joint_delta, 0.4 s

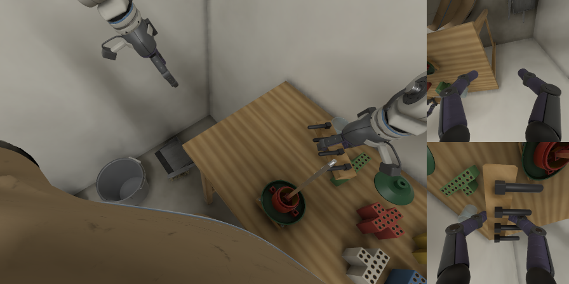R joints 111 22 -118 111 -58 -1 59, 410 -152 168, 21 11 -97, -48 88 0, 32, tips 0 -25 145, 0 24 145. L joints 108 58 -99 114 -73 5 17, 421 306 231, 27 -22 -94, 64 77 1, 74, tips 0 46 146, 0 -45 147. Torso joints 564. Base. Head 23 60. Camera 79 28 596, 46 20 -87, 39 -92 0

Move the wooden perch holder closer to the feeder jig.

R395385434241627578156485t500519494i500473489 L501500501501499501501501t500501500i500500500 T499 B500500500
